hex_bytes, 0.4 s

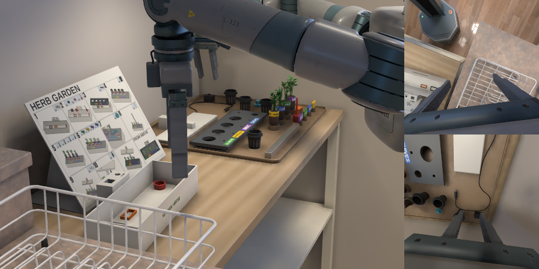R 13 568 2267, 14 95 26, -89 1 45, 48. L -48 390 1009, 0 100 0, 10 0 -100, 128. Base. Camera 697, -1 33 94, 100 2 0

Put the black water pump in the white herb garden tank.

630921AE6800800800A0D800800800800800800000800800800
